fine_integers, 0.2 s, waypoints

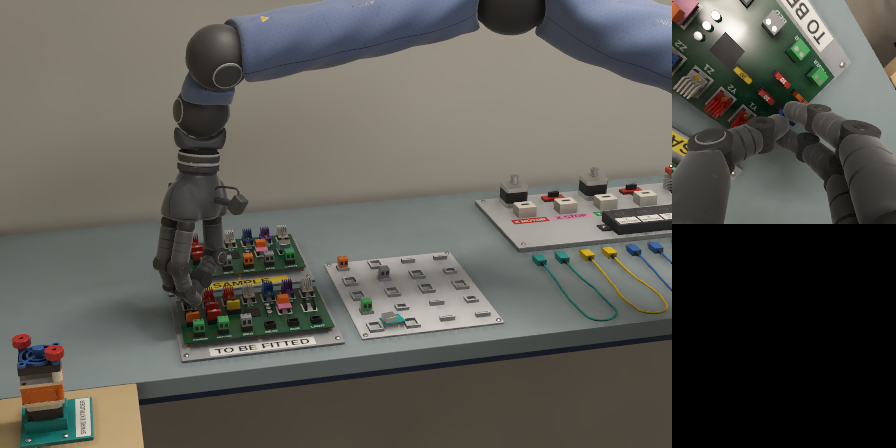R 956 93 51, -2 21 -98, 6 98 21, 0, tips 0 -6 174, 15 9 177, -15 2 174. Base. Camera 6 1235 774, 48 -79 -39, -85 -52 -1
95626,9347,5069,-971,-30950,-3245,0,0,-624,17390,1517,868,17679,-1517,186,17450,0,0,0

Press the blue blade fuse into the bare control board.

95628,9318,5101,-969,-30969,-3250,0,0,1914,15846,1517,-1552,16429,-1517,-1514,16490,3,5,0
